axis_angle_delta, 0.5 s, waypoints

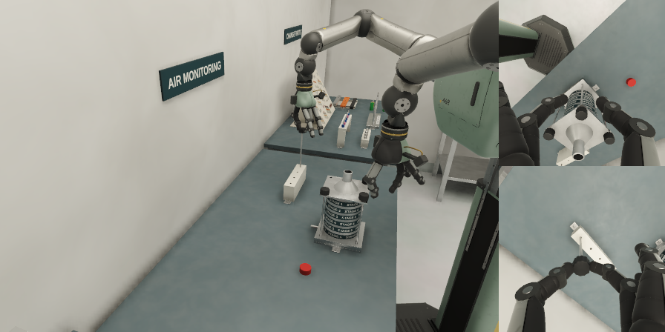R 483 -376 233, -1 3 -100, -50 86 3, 19, tips 0 -20 144, 23 80 144, 0 17 145, -23 85 142. L 355 125 237, -1 -1 -100, 93 37 -2, 40, tips 0 30 145, 23 -102 129, 0 -28 147, -23 -102 129. Base. Camera 721 896 681, -2 -90 -43, -100 3 -1

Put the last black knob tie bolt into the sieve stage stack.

right position: -1.6 7.7 7.3; rotation: -0.02 0.01 1.00 23.2; gripper: 0.5; thumb: 0.0 1.6 -0.6; index: 0.0 -0.2 0.1; middle: 0.0 -2.5 -1.1; ring: 0.0 -0.7 0.3
left position: 0.0 0.0 0.0; rotation: -0.98 -0.18 0.08 0.1; gripper: 4.0; thumb: 0.0 0.0 -0.1; index: 0.0 0.0 0.0; middle: 0.0 0.0 0.0; ring: 0.0 0.0 0.0
base: 0.0 0.0 0.0
